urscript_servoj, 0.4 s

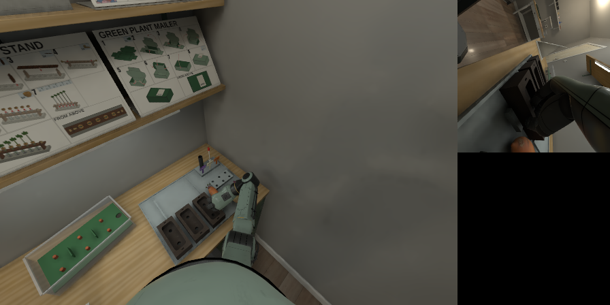R joints 28 26 57 51 -105 -155, 587 -71 52, 45 38 -81, -49 86 13, 9, tips 20 41 149, 31 68 150, 8 69 149, -13 49 78. Torso joints 811. Base. Camera 108 -22 933, 68 -19 -71, -27 -96 0
servoj([0.4943, 0.4469, 0.9894, 0.8939, -1.8246, -2.6976])
rq_move(236)
set_thumb([0.020, 0.041, 0.149])
set_index([0.031, 0.068, 0.150])
set_middle([0.008, 0.069, 0.149])
set_ring([-0.013, 0.049, 0.078])
set_torso([0.811])
set_base([0.000, 0.000, 0.0000])

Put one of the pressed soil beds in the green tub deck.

servoj([0.4894, 0.4218, 1.1526, 0.9277, -1.9074, -2.5758])
rq_move(255)
set_thumb([0.024, 0.077, 0.132])
set_index([0.028, 0.052, 0.142])
set_middle([0.006, 0.051, 0.141])
set_ring([-0.013, 0.049, 0.073])
